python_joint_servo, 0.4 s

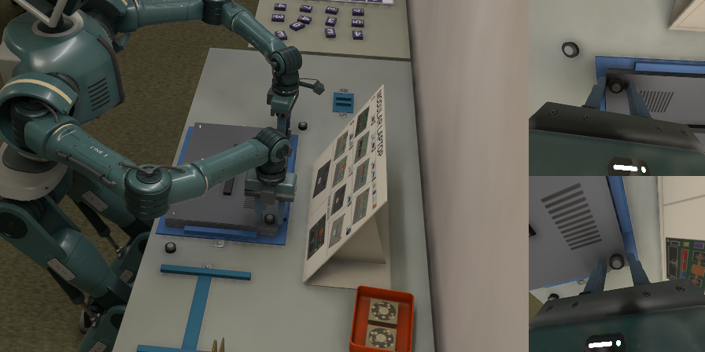R joints 84 32 -90 80 -95 86 141, 535 -165 47, 0 0 -100, 100 -5 0, 38. L joints 84 34 -90 82 -94 86 -141, 531 177 48, 0 0 -100, -16 -99 0, 38. Torso joints 339. Base. Camera 658 -1420 1220, -8 76 -64, 99 12 2
right.servo_j([1.459, 0.558, -1.567, 1.402, -1.655, 1.500, 2.469])
right.gripper.move(0.038)
left.servo_j([1.468, 0.595, -1.579, 1.429, -1.645, 1.495, -2.465])
left.gripper.move(0.038)
torso.move(0.339)
base.move(0.000, 0.000, 0.000)

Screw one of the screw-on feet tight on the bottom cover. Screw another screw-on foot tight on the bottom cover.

right.servo_j([1.471, 0.558, -1.582, 1.408, -1.650, 1.494, 1.501])
left.servo_j([1.473, 0.596, -1.583, 1.430, -1.640, 1.494, -1.489])
torso.move(0.338)
